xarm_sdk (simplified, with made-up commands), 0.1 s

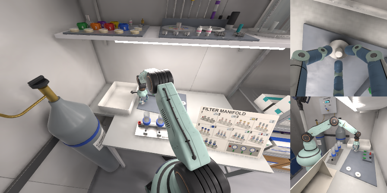R 625 -122 39, 1 0 -100, 55 -83 0, 29, tips 0 -23 147, 19 11 146, -20 11 146. Base. Camera 40 170 724, 63 -35 -69, -48 -87 0
arm.set_servo_cartesian([624.6, -122.5, 38.9, 179.8, -0.3, 33.5])
arm.set_gripper_position(171)
arm.move_thumb(0.0, -22.6, 146.6)
arm.move_index(19.0, 11.0, 146.4)
arm.move_middle(-19.6, 11.0, 146.2)
base.move(0.0, 0.0, 0.0)

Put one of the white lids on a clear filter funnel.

arm.set_servo_cartesian([624.6, -122.5, 34.9, 179.9, -0.2, 34.0])
arm.set_gripper_position(174)
arm.move_thumb(0.0, -22.4, 146.2)
arm.move_index(19.2, 11.0, 147.2)
arm.move_middle(-20.0, 10.8, 146.1)
base.move(0.1, 0.0, 0.0)
